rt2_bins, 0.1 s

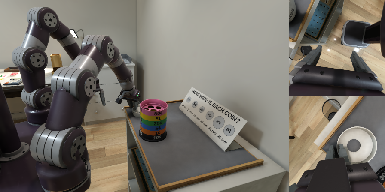R 499 136 44, 35 20 -92, 50 -86 0, 19. L 299 216 68, 3 -34 -94, -100 3 -5, 94. Camera 21 -601 486, 55 73 -40, 80 -60 1

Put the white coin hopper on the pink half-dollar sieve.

0 128 128 128 128 128 128 255 128 128 128 128 128 128 0
